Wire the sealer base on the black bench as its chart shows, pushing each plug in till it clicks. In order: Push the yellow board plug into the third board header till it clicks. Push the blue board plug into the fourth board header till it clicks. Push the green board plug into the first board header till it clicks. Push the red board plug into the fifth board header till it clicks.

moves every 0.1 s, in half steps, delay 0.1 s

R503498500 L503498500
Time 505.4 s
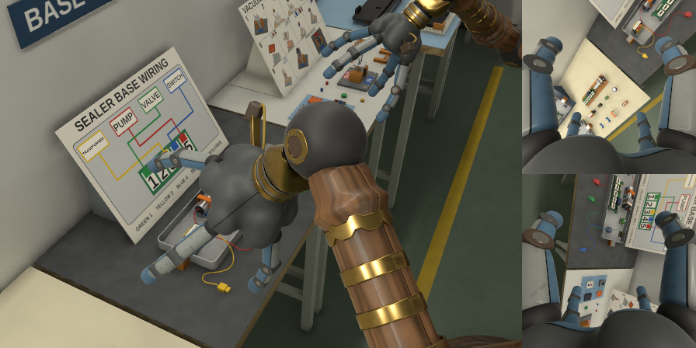C541 R556658513437577490451470582195t500390679i609500679m500609679r391500679e674663564 L483636378450578537560500580196t500610679i610500679m500390679r390500679e561637275

R503492500 L503492500
R503480500e497482500 L503478500e497482503
R503464500e499464499 L503462500e497464503
R503452500e497454500 L503452500e497454503
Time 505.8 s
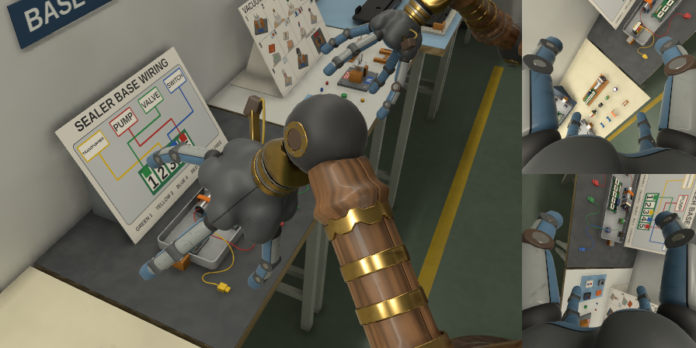C541 R556655513437577490451470582195t500390679i609500679m500609679r391500679e674661565 L483632378450578537560500580196t500610679i610500679m500390679r390500679e561635275

R503450500e494454503 L503450500e496454501
R501454501e496456501 L503454500e496456501
R501466501e501464496 L503466500e500464503
R501482499e503480494 L503482500e501482501
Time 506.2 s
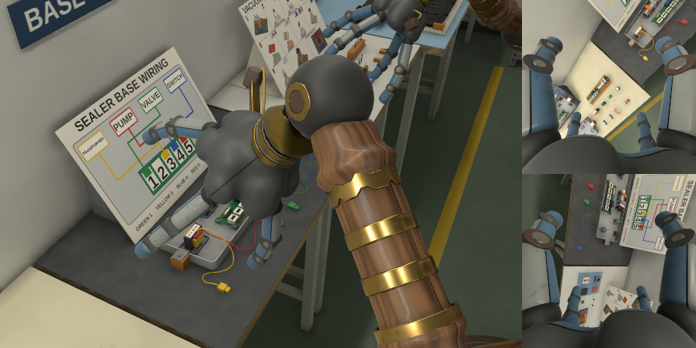C541 R556645513437577490451470582195t500390679i609500679m500609679r391500679e673651565 L483622378450578537560500580196t500610679i610500679m500390679r390500679e560625275

hold
R503500500
hold
hold
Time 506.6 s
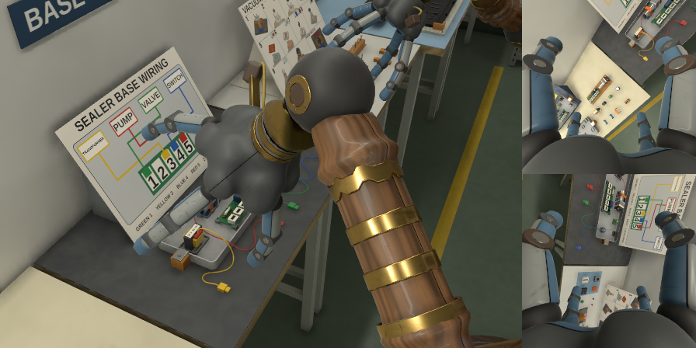C541 R556644513437577490451470582195t500390679i609500679m500609679r391500679e674648564 L483621377450578537560500580196t500610679i610500679m500390679r390500679e561623275

hold
B499506497
B496519490
B493533482
B491544476
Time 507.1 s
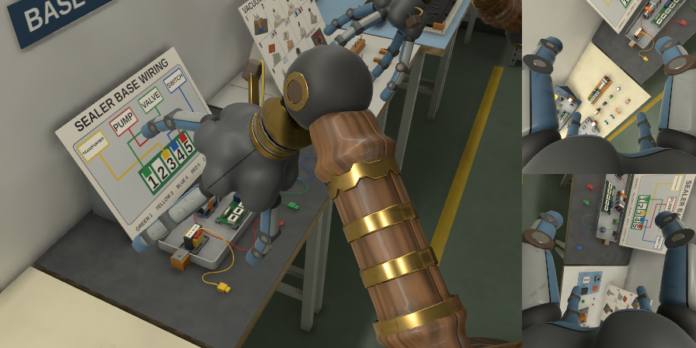C541 R557644513437577491452470582195t500390679i609500679m500609679r391500679e676648560 L482621378451578538561500579196t500610679i610500679m500390679r390500679e559622273

B490550474
B490551474
B491545476
B493535481
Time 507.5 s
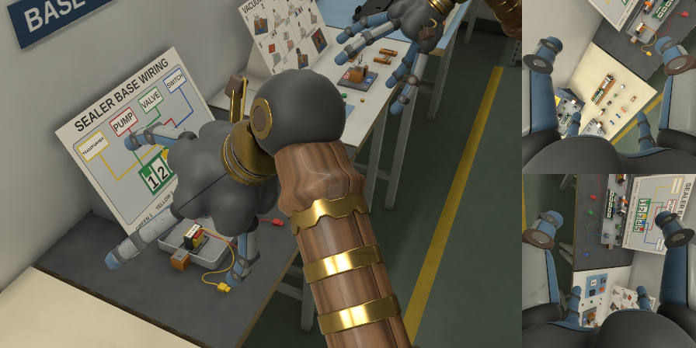C541 R561643498436577496458470586195t500390679i609500679m500609679r391500679e683648539 L476621369454578542567500575196t500610679i610500679m500390679r390500679e545622261

B496520488
hold
hold
hold
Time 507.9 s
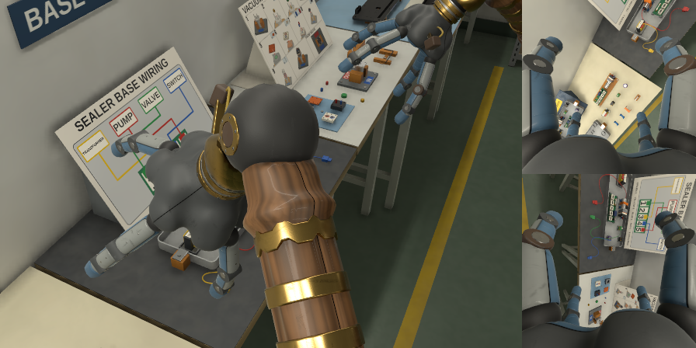C541 R563643492436577499462470587195t500390679i609500679m500609679r391500679e688649528 L473621367456578544570499572196t500610679i610500679m500390679r390500679e537622256

hold
hold
hold
hold
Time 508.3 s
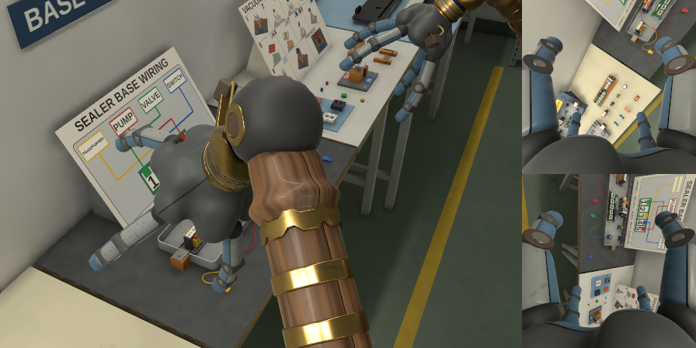C541 R564644493436577498462470587195t500390679i609500679m500609679r391500679e687648528 L474621368455578543570500572196t500610679i610500679m500390679r390500679e538622256

hold
hold
Li501500500r499500500
Li509500496r491500496
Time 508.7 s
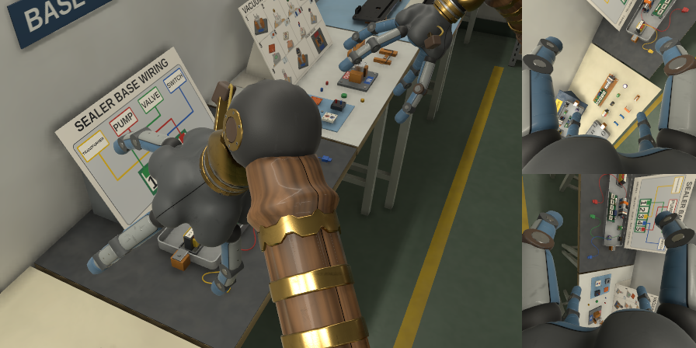C541 R563644493436577498462470587195t500390679i609500679m500609679r391500679e687648528 L473621368455578544570500572196t500610679i610500679m500390679r390500679e538622256

Li521500490r479500490
Li529500483r471500483
Li522500487r478500487
Li515500489r485500489
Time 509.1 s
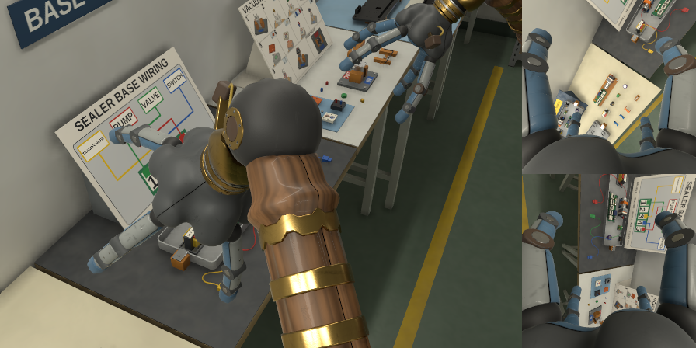C541 R563644493436577498462470587195t500390679i609500679m500609679r391500679e687648528 L473621368455578543570500572196t500610679i628500670m500390679r372500670e538622256

Li509500493r491500493
Li506500495r494500495
hold
Ri502500499r498500499
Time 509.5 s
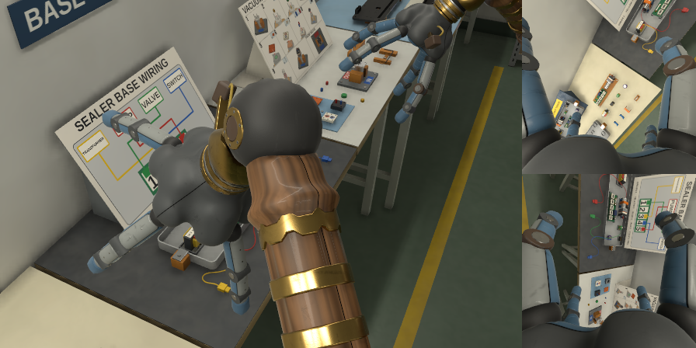C541 R563644493436577498462470587195t500390679i609500679m500609679r391500679e687648528 L473621368455578543570500572196t500610679i644500659m500390679r356500659e538622256

Ri510500496r490500496
Ri521500490r479500490
Ri525500487r475500487
Ri521500487r479500487
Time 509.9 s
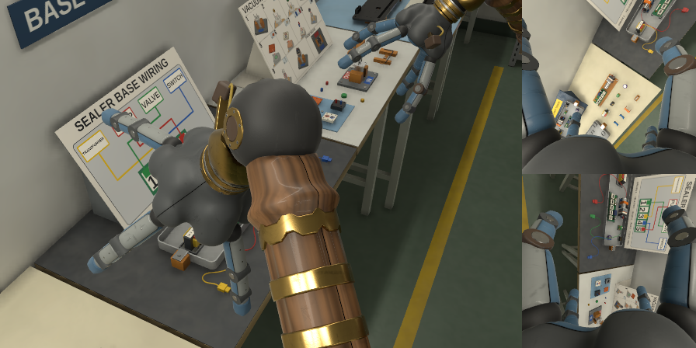C541 R563644493436577498462470587195t500390679i623500673m500609679r377500673e687648528 L473621368455578543570500572196t500610679i645500658m500390679r355500658e538622256

Ri516500489r484500489
Ri512500491r488500491
hold
hold
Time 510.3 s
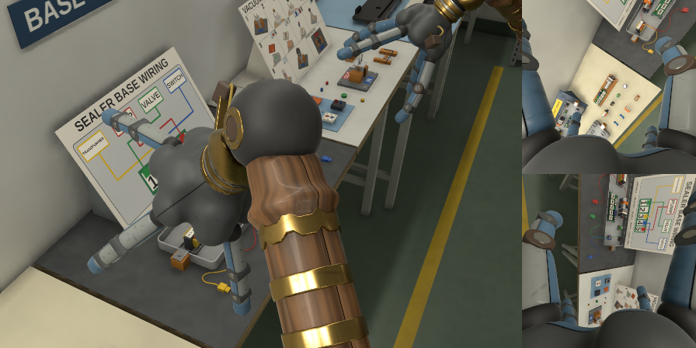C541 R563644493436577498462470587195t500390679i645500659m500609679r355500659e687648528 L473621368455578543570500572196t500610679i645500658m500390679r355500658e538622256

R491502494501498499500t500504500m500496500 L507506504494508506500t500495500m500505500
R477504489504496496500t500510500m500490500 L511516508489518511500t500490500m500510500
R463508486506496494500t500512500m500488500 L514526514483526517500t500488500m500512500
R455510484508496494500t500510500m500489500 L516532518479532522500t500490500m500511500
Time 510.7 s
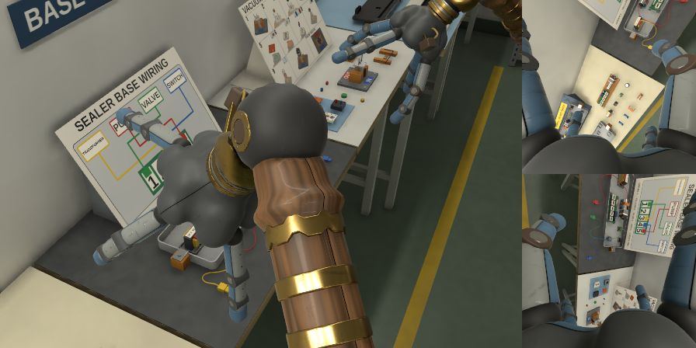C541 R560645492438578499459469586185t500397679i645500659m500602679r355500659e683647530 L475624369455578543576508565185t500602679i645500658m500398679r355500658e538623256

R452510481508494494500t500507500m500489500 L519536521476536522500t500493500m500511500e500496497
R452508481507492493500t500505500m500489500 L520536520476536522500t500495500m500511500e500494497
R452508481508494491500t500505500m500489500 L520534517478534520500t500495500m500511500e500496497
R452510481510494493500t500506500m500489500 L521534518478534520500t500494500m500511500e499494499
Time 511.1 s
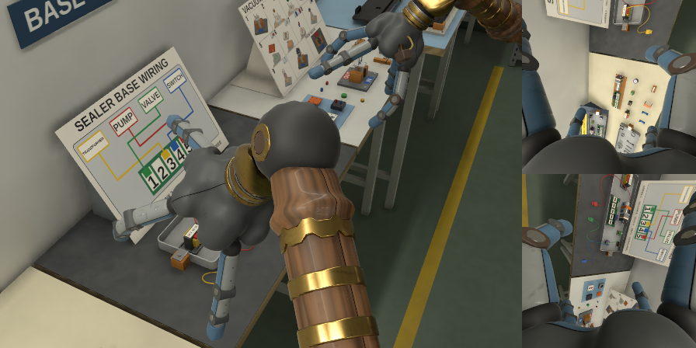C541 R549647488443582500453467582162t500407679i645500659m500589679r355500659e669642533 L478632374453578541587531539162t500592679i645500658m500411679r355500658e538622255

R452510481508492494500t500507500m500489500 L520534520478536520500t500493500m500511500e497492500
R453508482507492493500t500508500m500489500 L520534520476536522500t500492500m500512500e494492503
R453508482507494493500t500508500m500489500 L520532520476536522500t500492500m500512500e493488502
R452508481507494493500t500508500m500489500 L519534521478534520500t500492500m500512500e490484504
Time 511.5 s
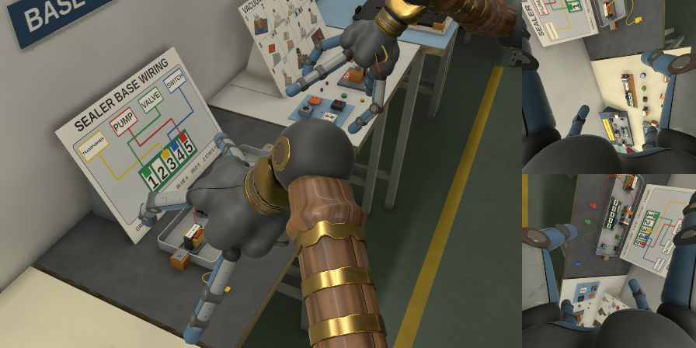C541 R538650483448585503447465577140t500416679i645500659m500576679r355500659e654635534 L482640378451578540586550507139t500584679i645500658m500425679r355500658e538621255

R453508479507492493500t500508500m500488500 L519534521476534519500t500492500m500512500
R453506479507492493500t500508500m500488500 L520534520475534520500t500492500m500512500
R452506481506492494500t500508500m500488500e438470490 L520532520476536519500t500492500m500512500
R452506481506492494500t500509500m500488500 L521532518476536519500t500490500m500512500
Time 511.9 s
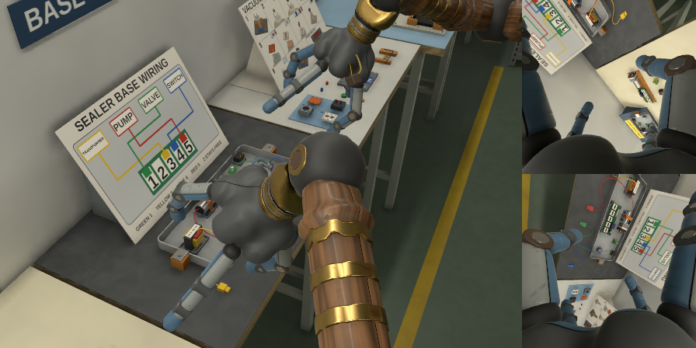C541 R526652479453588504440465572116t500426679i645500659m500562679r355500659e639629533 L485648383450578538575561474115t500574679i645500658m500439679r355500658e536617255

R453506482507492493500t500511500m500487500 L521534518476534519500t500489500m500512500
R454508481507492493500t500512500m500487500 L520534520475534520500t500488500m500513497
R452508481507492493500t500512500m500487500 L519534521475536520500t500488500m500513492e476468519
R452506481507492493500t500513500m500487500 L519534521475536517500t500487500m500512489
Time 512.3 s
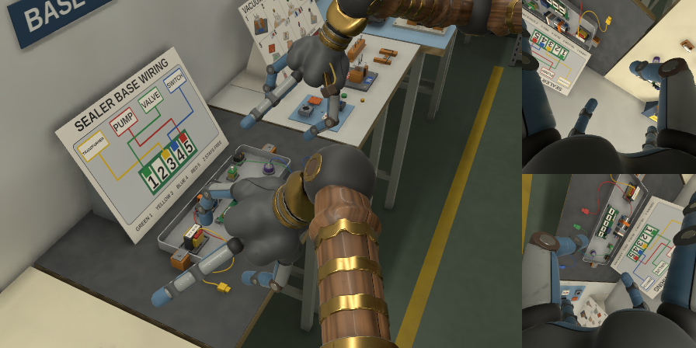C541 R515654475459591506434466566088t500439679i645500659m500547679r355500659e626623529 L489656387448577537554563444087t500560679i645500658m500454678r355500658e533612257

R452504481507492493500t500513500m500487500 L520532520475534517500t500487499m500512487
R453506482506492494500t500513499m500487499e443474473 L520532520473534519500t500487493m500511491
R453504482504492493500t500513499m500486499 L522534521473534519500t500487489m500510495
R453504482506492491500t500513500m500487500 L522534521475534517500t500490487m500509498
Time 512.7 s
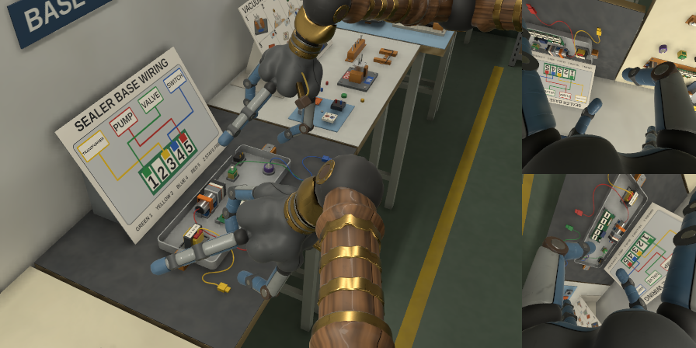C541 R504656471465593508427467560057t500455679i645500659m500532679r355500659e613618524 L492664391447577535527554421055t500543675i645500658m500469664r355500658e528605262

R452504481507492493500t500511500m500495500 L522534521475534517500t500488490e471470536
R452504478506492494500t500511500m500495499 L520534520473536519500t500490494e468462544
R453504479504492493500t500512500m500498499 L520534520472536517500t500492498e468466544
R453502482506492491500t500502499i501500499m500495498r499500499 L520534520473534516500t500495499e471476547
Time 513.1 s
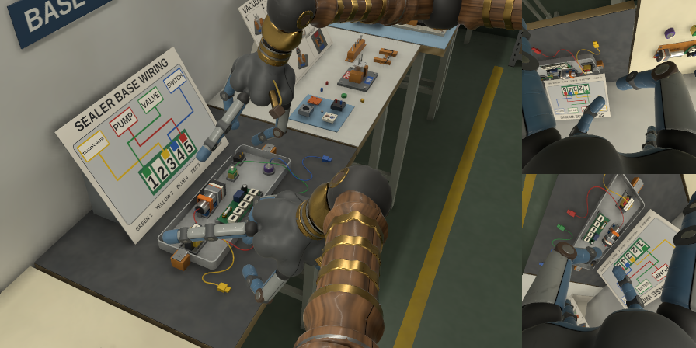C541 R493658466471595510422470554033t500470679i645500659m500523679r355500659e601612516 L496672396446577534497538408034t500529663i645500658m500476663r355500658e521598270

R452500481506492491500t500510494i499500501m500481490r502500501 L520532520473534516500t500496500e471474553
R456502479504492493500t500504500i501500498m500500501r499500499 L520534520472534517500t500506501m500503499e470476560
R467502485503492497500t500508497i501500499m500493496r499500499 L520534520472534517500t500498500m500500501e470472565
R482500493501496499500t500514493i498500502m500484489r500500499 L520530520473532516500m500500501e473474563
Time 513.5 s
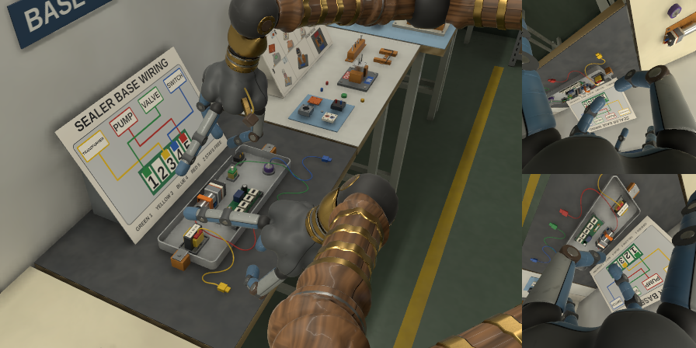C541 R482659462477597512416474548015t500479677i643500660m500514675r359500662e589607505 L499681400444577532468516407032t500528664i645500658m500477662r355500658e515593281

R493500499501498499500t500499502i504500497m500506503r496500496 L517522517480524512500
Rt500500501i503500497m500499501r496500497 L513514510487516507500m500499500
R501496499t500506497i499500501m500492495r498500498 L510506504492508503500
Rt500498501i502500498m500505502r494500495
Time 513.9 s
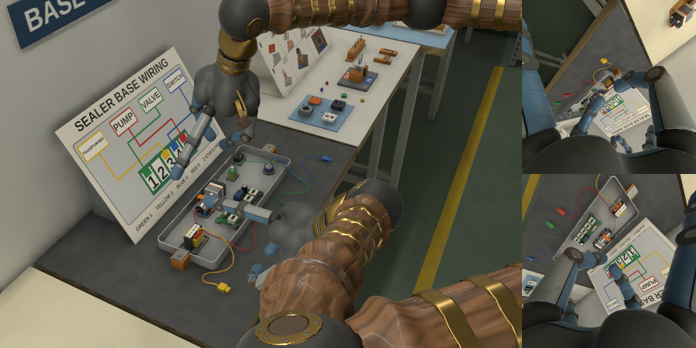C541 R480659461478597512415475547009t500483676i644500659m500512675r358500662e586606502 L502685403443576531452500412028t500524663i645500658m500476663r355500658e511589291

Rt500494504i502500498m500512506 L503498503500500500500
L501498501
Ri504500496
hold
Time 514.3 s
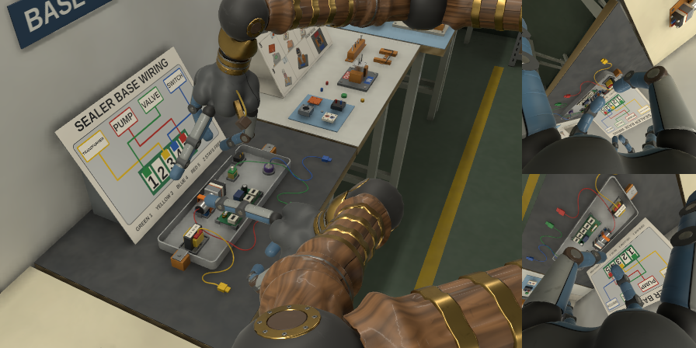C541 R480659461478597512415475547020t500480678i642500661m500519678r354500658e586606502 L502685403444577531452500412028t500524663i645500658m500476663r355500658e510589292

hold
hold
R506498500 L504498501
R507496501 L506496500
hold
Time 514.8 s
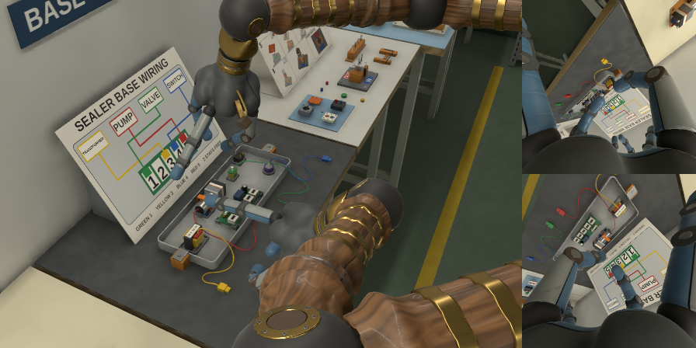C541 R480659461478597512415475547022t500479679i643500660m500521679r354500658e587606502 L502685403444577531452500412028t500524663i645500658m500476663r355500658e510589292

hold
hold
R499498510500500503500 L493516510
R496498521501500504500 L480536517
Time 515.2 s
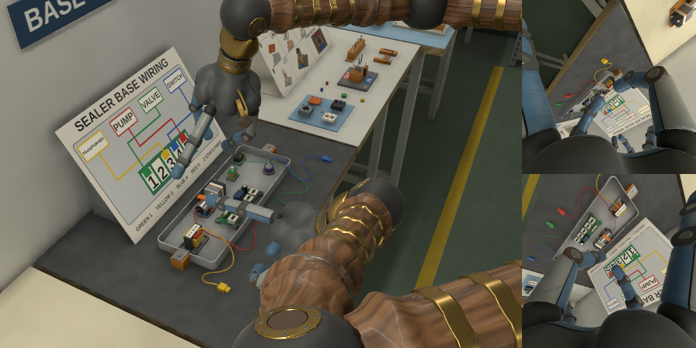C541 R480659461477597512415474547022t500479679i643500660m500521679r354500658e587606502 L502685403444577531452500412028t500524663i645500658m500476663r355500658e510589292

R495500534503500506500 L471554524
R494500541504498507500 L464566529e493544530
R494500544504498507500 L461570532e493544535
R492498545504498507500 L459570530
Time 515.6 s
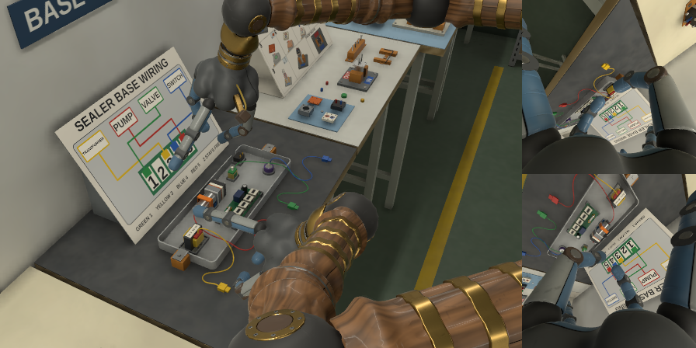C541 R478659469473595514416470545022t500479679i643500660m500521679r354500658e589606505 L494698409444577531452500412028t500524663i645500658m500476663r355500658e509597297

R492500543504498507500 L457566533
R494498541503500508500 L454558530
R496500533503500506500e510498510 L462540525
R497498520501500504500 L473522516
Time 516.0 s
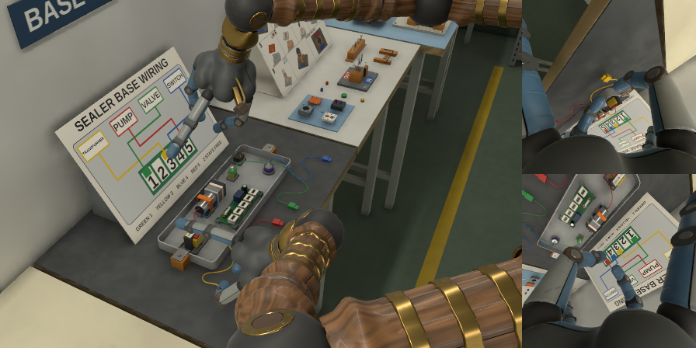C541 R475659478468593517418464544022t500479679i643500660m500521679r354500658e592607508 L484713415444577530452500412028t500524663i645500658m500476663r355500658e508606304

R500496508 L489508509
R503498503501500501500 L497502503
hold
hold
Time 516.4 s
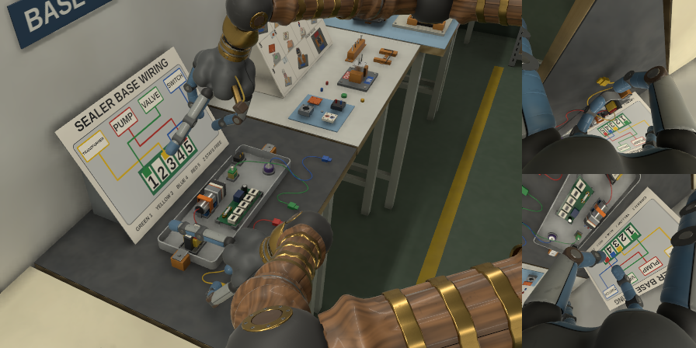C541 R475659480467593517418463543022t500479679i643500660m500521679r354500658e593606510 L481715417444577531452500412028t500524663i645500658m500476663r355500658e508608306

hold
L501504501500498500500t500499499m500503498
L500512500500496500500t500493495i496500504m500511493r504500504
L499516501500496500500t500498499i501500500m500503498r499500500
L499518501500496500500t500493496i496500504m500510494r504500504
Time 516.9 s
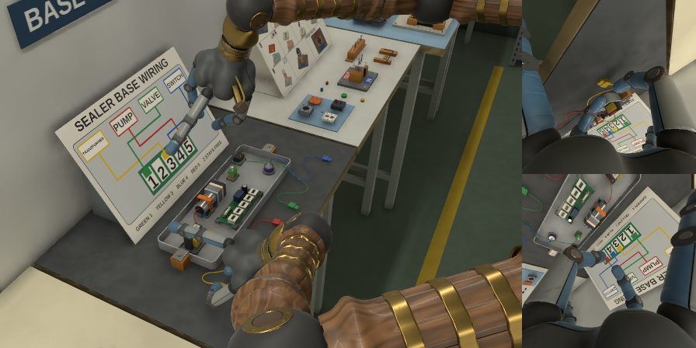C541 R475659480467593518418463543022t500479679i643500660m500521679r354500658e593606510 L481716417443577530453500412023t500522661i645500658m500479661r355500658e508610306

L501516501t500502503i502500498m500496504r498500498e500514514
L503512500t500498499i500500499m500503499r500500499e499506513
L501506499t500503504i504500496m500494505r496500496
L503504500t500502502i504500496r496500496
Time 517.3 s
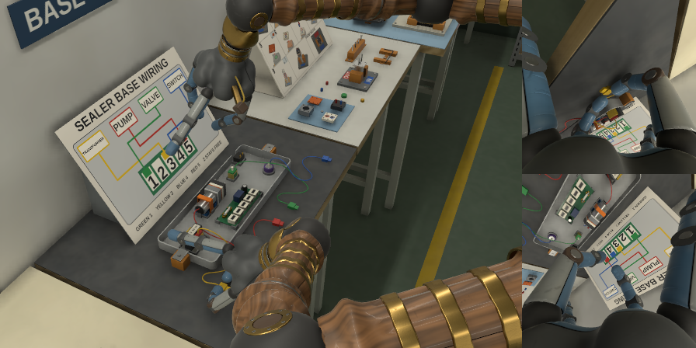C541 R475659480467593518418463543022t500479679i643500660m500521679r354500658e593606510 L480720417443577529455500411017t500519661i643500660m500483660r357500661e509612308

Li503500497m500496503r497500497
Li503500497r497500497
hold
Lt500502502i503500497m500498502r497500497
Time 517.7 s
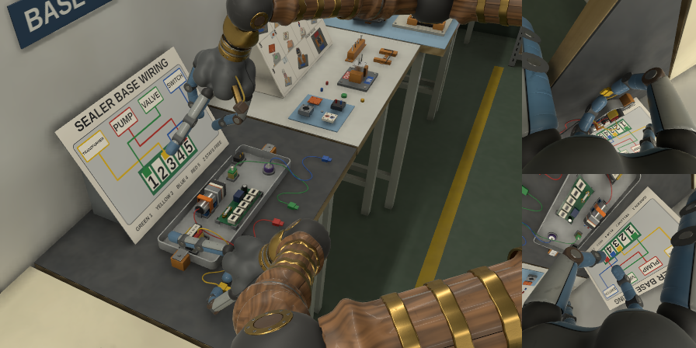C541 R475659480467593518418463543022t500479679i643500660m500521679r354500658e593606510 L480721417443577529455500411020t500520662i641500662m500480662r360500662e509613308

L503502500500500503500t500499501i506500495m500501501r494500495
L503502500506500514500t500497501m500504501
L501502499510500521500t500496501
L501502499509500514500t500496501m501504501
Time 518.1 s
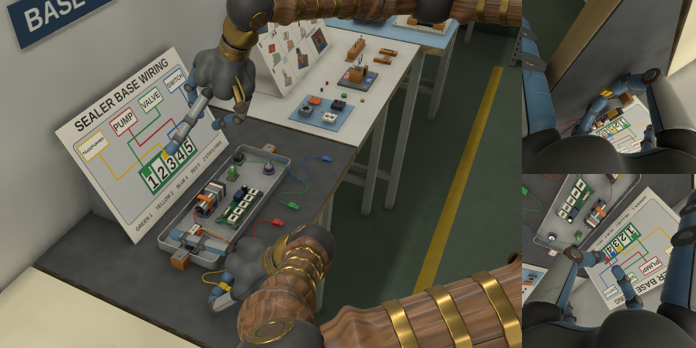C541 R475659480467593518418463543022t500479679i643500660m500521679r354500658e593606509 L480721417438572531455499411016t500518662i644500659m499482663r356500659e509615307

L501502501504500507500t500496501m501505500
L503502503t500500499m501503498
R503498503 Lt500499497i497500502m501505495r503500502
Lt500497496i493500506m501508493r508500506
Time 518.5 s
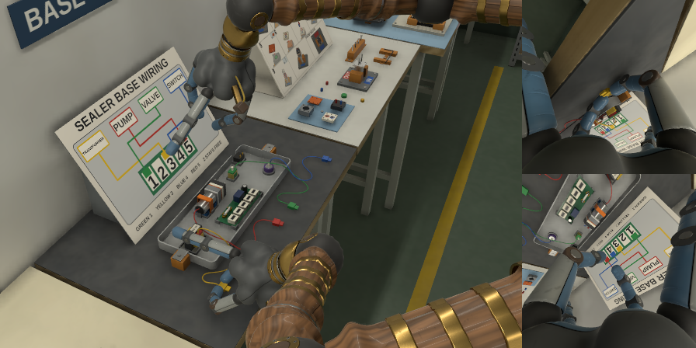C541 R475659480467593518418463543022t500479679i643500660m500521679r354500658e593606509 L480720417434568533455500411012t500516663i645500658m499484663r355500658e511619305

L503500500i490500508m501507495r510500508
L504494501i492500506m500506496r508500506
L506484500i494500505m500505497r504500503
L513468496i495500503
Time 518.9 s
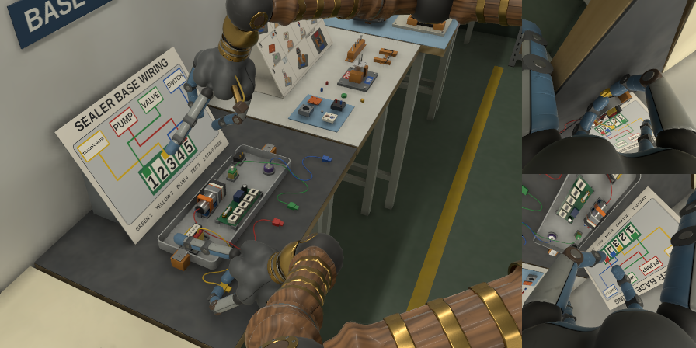C541 R475659480467593518418463543022t500479679i643500660m500521679r354500658e593606510 L480720417435568533455500411011t500516661i634500668m499485661r370500670e511620305

L524450490t500496498r500500499
L531430485t500497499i496500502m500504498e493458485
L532414487i494500504e490444487
L527410501504500507500t500497498i493500504r497500498e491454494
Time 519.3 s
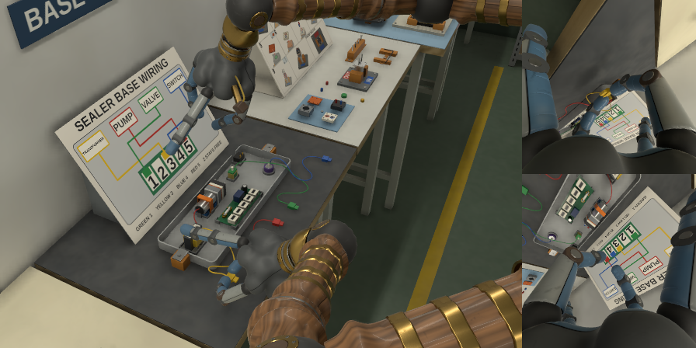C541 R475659480467593518418463543022t500479679i643500660m500521679r354500658e593606510 L485708414435568533455500411012t500516662i628500671m499485662r375500673e510614302

L520412517509500517500t500496497m500506496
L523424534515500531500i498500501
L530436549522500544500i497500501m500507496
L538446556525500549500
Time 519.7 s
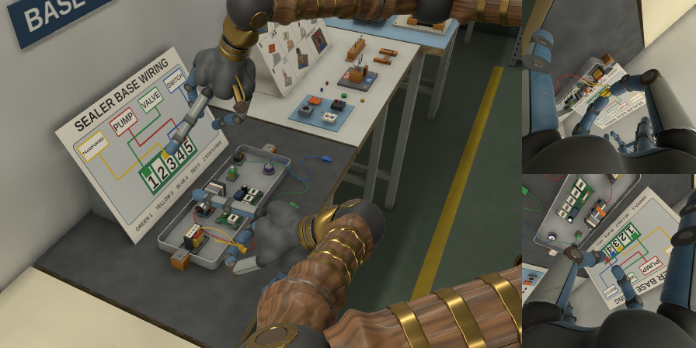C541 R475659480467593518418463543022t500479679i643500660m500521679r354500658e593606510 L490690419425553539454500411011t500516662i623500674m499485662r374500673e509609302

R507498498 L538452556526500551500i497500501e504566576
R522498488497500494500 L532466548528500549500t500496498i496500501e508562578
R543500475491500486500 L527482538528500549500e522582558
R564500459487500479500 L526492534526500551500e539608535
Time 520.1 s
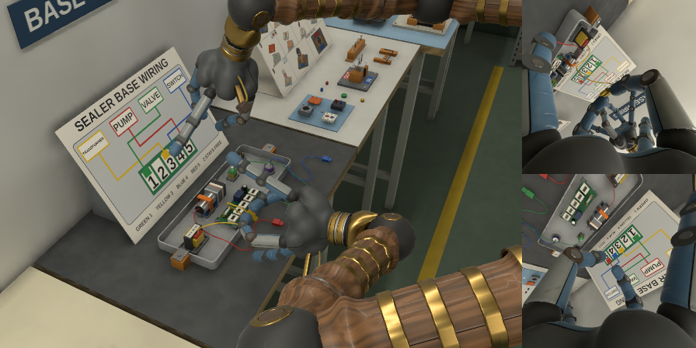C541 R478659478470594516417466544022t500479679i643500660m500521679r354500658e593606510 L495680431412516545454500411011t500516662i618500676m499485662r374500673e510622316

R578502448484500473500 L527496532526500551500e550618526
R584504445484498471500 L526496534528500549500e557612527
R584506445485498469500 L525498535528500549500e561604532
R576514442487500473500 L525500535526502551500e563596536
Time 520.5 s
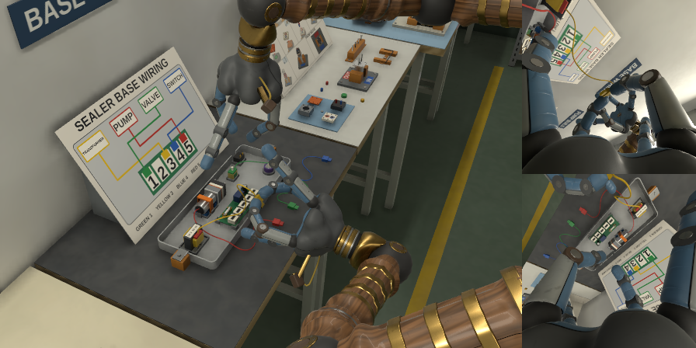C541 R495660467488599506412487546022t500479679i643500660m500521679r354500658e595608511 L500677438414475544455501411011t500516662i616500676m499485662r374500673e519645322

R561526440490500482500e496510493 L526500536526502551500e566588541
R543538444494500489500e496496496 L525498535525502549500e567578551
R526540450e491504489 L523498534523502548500t500495497i499500501r497500498e564566557
R511536460e488516483 L520500525518502537500e553552549
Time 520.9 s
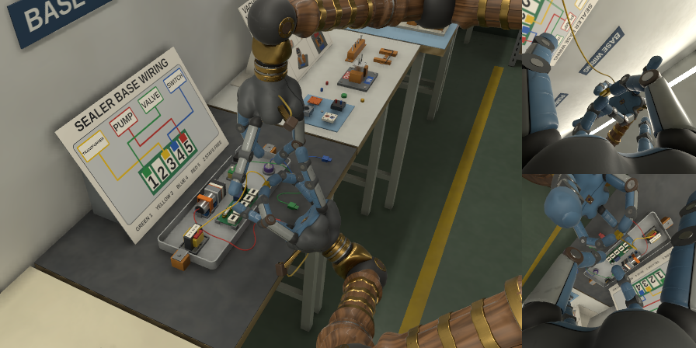C541 R507667455499600500412499547022t500479679i643500660m500521679r354500658e595610511 L505675446430438536454501411011t500516662i616500676m499485662r374500673e533664331

R502528469 L514502517510502521500e540536531
R500518480 L507498507506500511500t500496497m500506496e527522512
R501510487 Lt500498499i501500499m500503498r496500497e518516504
R501504493 Li505500498r494500496
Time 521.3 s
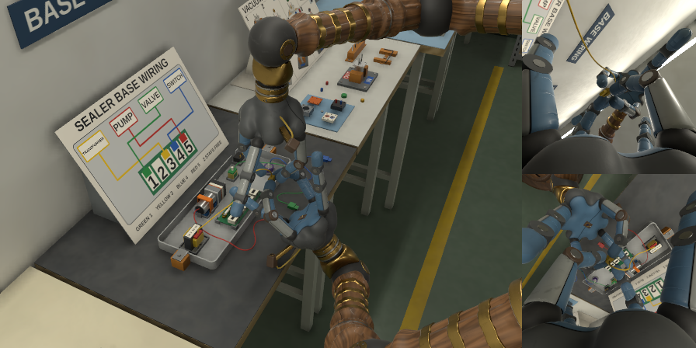C541 R507672449500600500411500547022t500479679i643500660m500521679r354500658e593613508 L507674449441426530454500411011t500515662i615500677m499485663r374500673e542673338

R501502496 L503500500i508500496r493500495
Li509500496r491500494
Li507500496
hold
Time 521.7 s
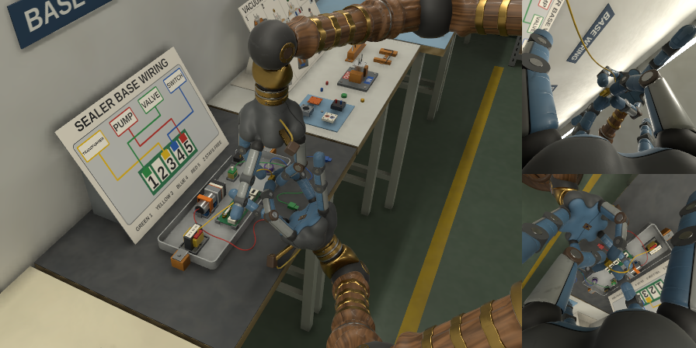C541 R507673449500600500411500546022t500479679i643500660m500521679r354500658e593613507 L507675449441426531454500411012t500516662i624500673m499485663r370500670e543673338

hold
Li502500499r498500498
R501498499
R500498497 L501498496
